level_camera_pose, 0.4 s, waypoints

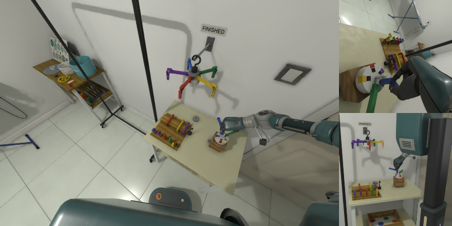R 331 622 340, -7 94 34, -100 -6 -4, 0, tips 15 36 124, 16 57 125, 7 45 63, -10 43 56, -22 42 51. Base. Camera 785, 0 80 60, 100 0 0
R583655335493594534400494496000t500500500i500500500m500500500r500500500l500500500 B500500500

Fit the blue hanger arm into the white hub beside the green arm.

R583657335493594534400494496000t501511496i502489496r500499501
